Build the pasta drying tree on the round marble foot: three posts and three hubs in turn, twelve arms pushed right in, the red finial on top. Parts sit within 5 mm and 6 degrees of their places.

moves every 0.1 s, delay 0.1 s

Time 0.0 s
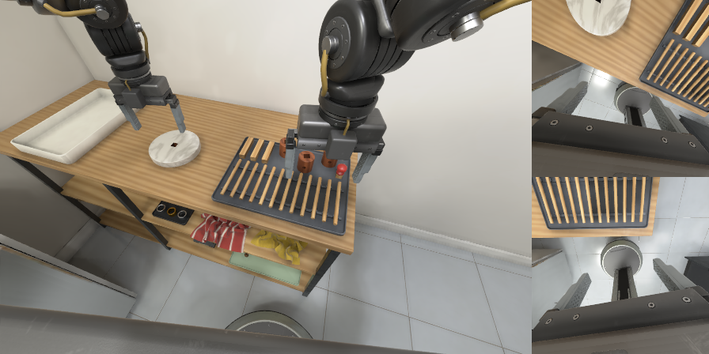C550 R526569313500600500600500491110e576468282 L432581363500600500600500491110e396498313

hold
R500498500 L500498500
R500493500e500493500 L500493500e500493500
R500485500e500485500 L500485500e500485500
R500477499e500478500 L500477500e500477500
R500472499e501475498 L500471499e501474499
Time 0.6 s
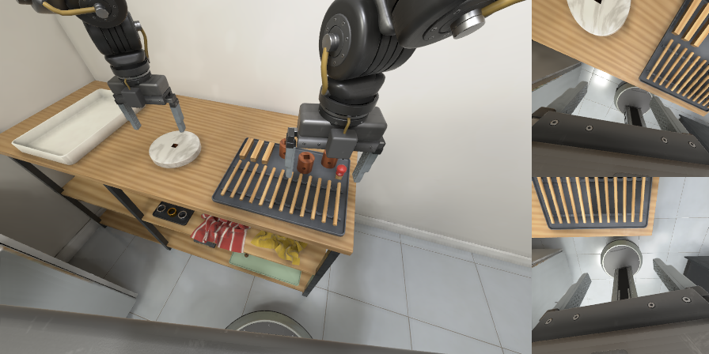C550 R526569313500600500600500491110e576468282 L432581363500600500600500491110e396498313

R500471499e501475497 L500471499e501474499
R500474500e500476498 L501474500e501476499
R500477500e500477499 L500477500e500477500
R500478500e500477500 L500477500e500477500
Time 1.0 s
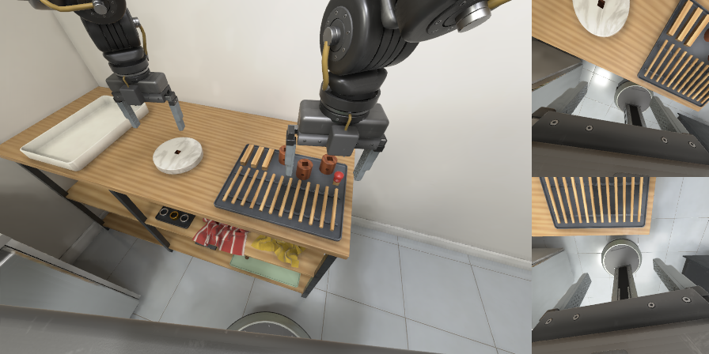C550 R526568313500600500600500491110e576466281 L432579363500600500600500491110e397496313

R500477500e500477500 L500477500e500477500
R500477500e500477501 L500477500e500477501
R501477500e500477501 L500477500e500477501
R501477500e500477501 L500477500e500477500
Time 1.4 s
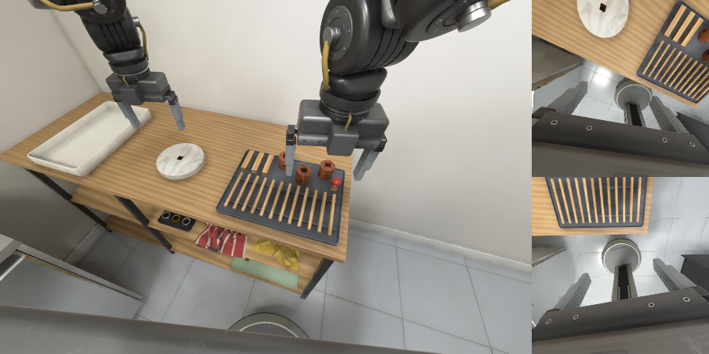C550 R526567313500600500600500491110e576467281 L432579363500600500600500491110e397497313

R500477500e500477500 L500477500e500477500
R500479500e499477501 L500479500e500478500
R500484499e498479504 L500484499e499480502
R500491499e499487504 L500491499
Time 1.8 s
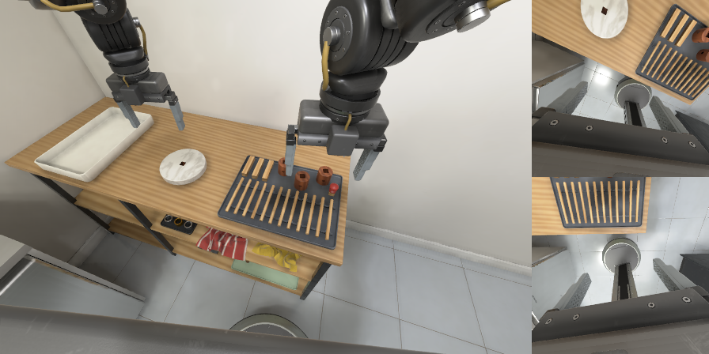C550 R526568313500600500600500491110e576467281 L432579363500600500600500491110e397497313

hold
hold
hold
hold
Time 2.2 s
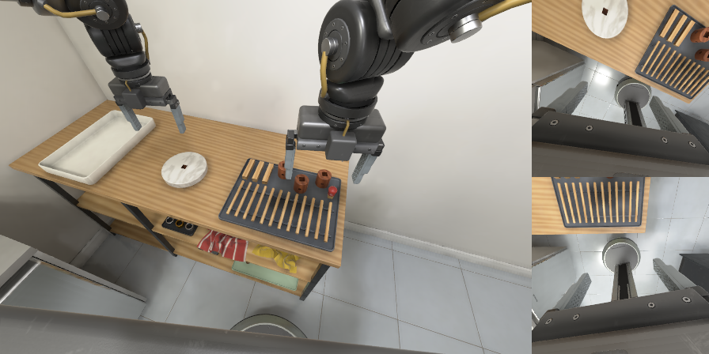C550 R526570313500600500600500491110e576468282 L432581363500600500600500491110e396498313

hold
B500500501
B500500506
B500500515
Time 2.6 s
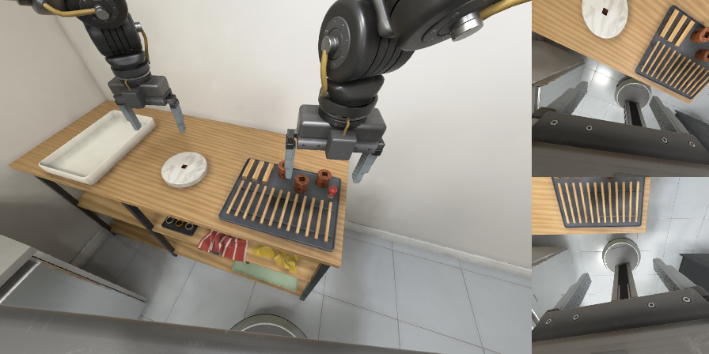C550 R526569313500600500600500491110e576468282 L432581363500600500600500491110e396498313

B500500526
B500500535
L497500499 B500500544
R498500500 B500500551
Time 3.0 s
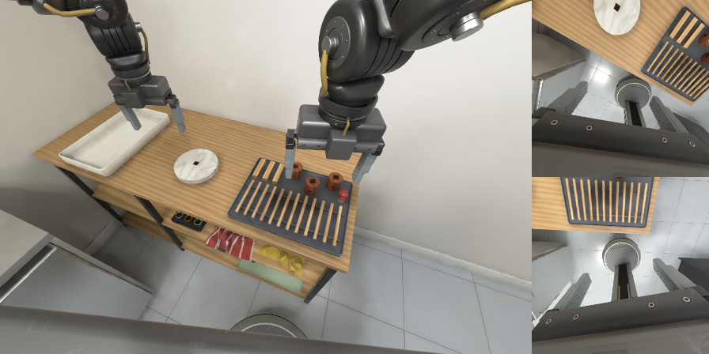C550 R526569313500600500600500491110e577468281 L432581363500600500600500491110e397498315

B500500559
B500500565
B500500571
L499500499 B500500577
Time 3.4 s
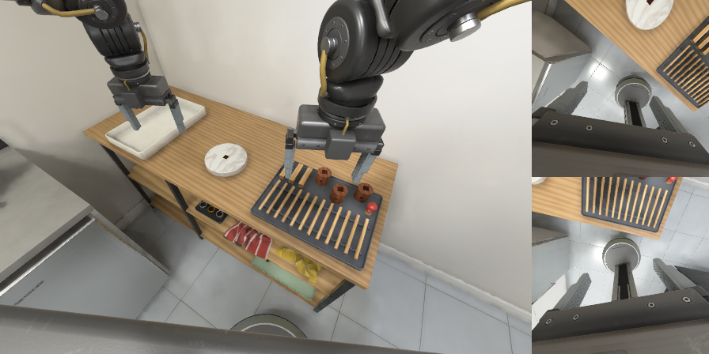C550 R526570313500600500600500491110e577468280 L431581363500600500600500491110e398498316

R499499499 B500500581
B500500583
B500500587
L500499499 B500500587
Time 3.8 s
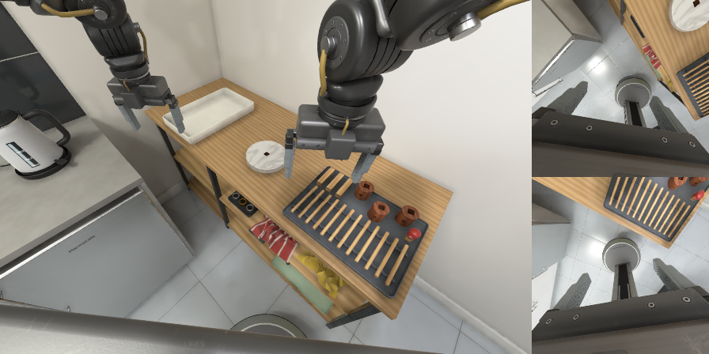C550 R526569313500600500600500491110e578468280 L431581362500600500600500491110e399498316

B500500587
B500500586
B500500584
B500500580
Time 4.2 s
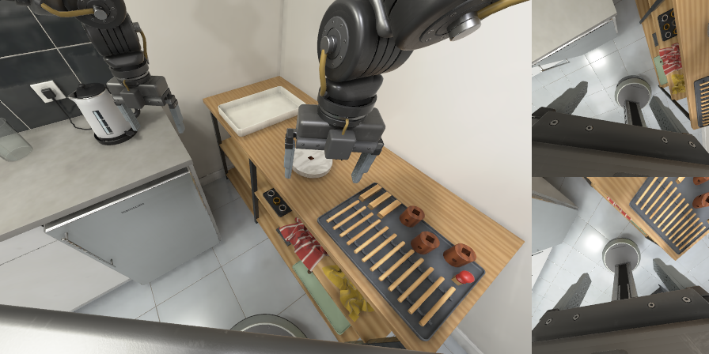C550 R526569313500600500600500491110e578468280 L431581362500600500600500491110e399498316

B500500576
B500500570
B500500564
B500500557
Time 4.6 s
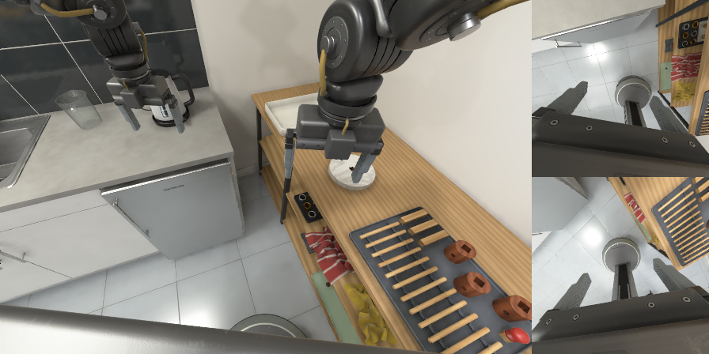C550 R526569313500600500600500491110e578468281 L431581362500600500600500491110e398498315

L502500500 B500500550
B500500542
B500500533
B500500523
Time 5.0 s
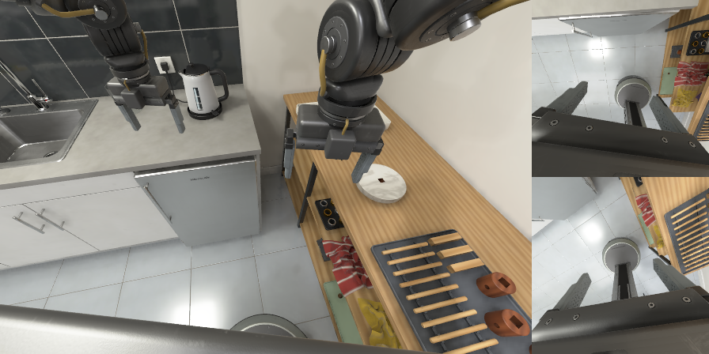C550 R526569313500600500600500491110e576468282 L432581363500600500600500491110e396498313

R502500500 L502499500 B500500514
L503499501
hold
hold
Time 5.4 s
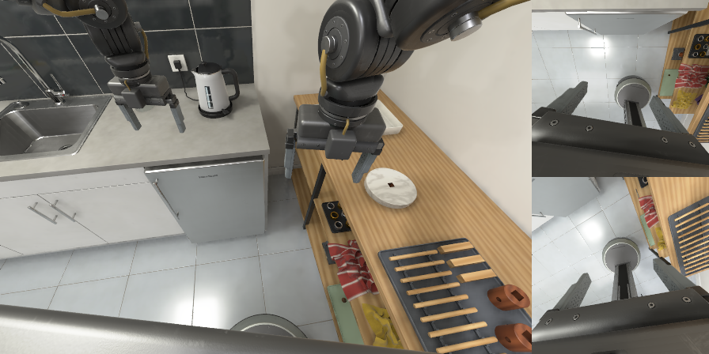C550 R526569313500600500600500491110e576468282 L432581363500600500600500491110e396498313

hold
R500500499
hold
hold
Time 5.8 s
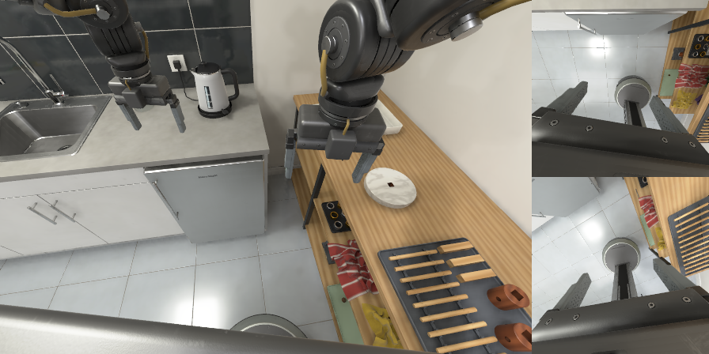C550 R526569313500600500600500491110e576468282 L432581363500600500600500491110e396498313

hold
hold
B504500499
B514500497
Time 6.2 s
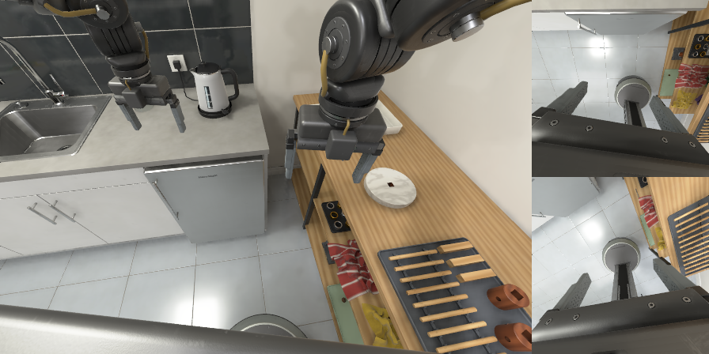C550 R526569313500600500600500491110e576468282 L432581363500600500600500491110e396498313

B527500495
B539500492
B550500489
B558499487
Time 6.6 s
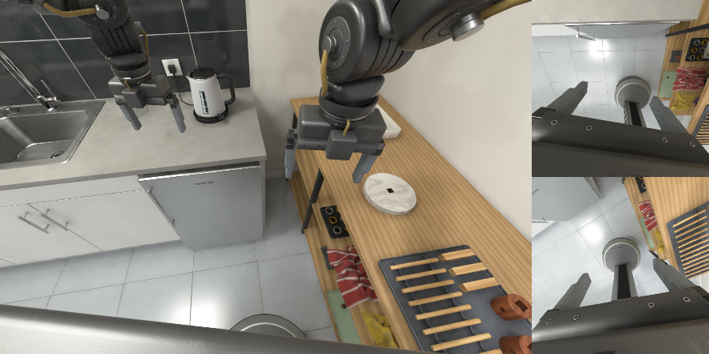C550 R526569313500600501600500491110e576468281 L432581363500600500600500491110e396498312

B564499486
B566499486
B566499488
B564499487
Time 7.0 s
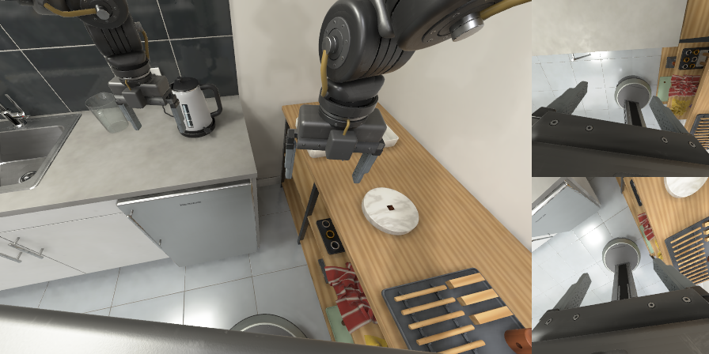C550 R526570313500600500600500491110e576468279 L432581363500600500600500491110e396498309

B559499488
B550500490
B539500493
B529500494
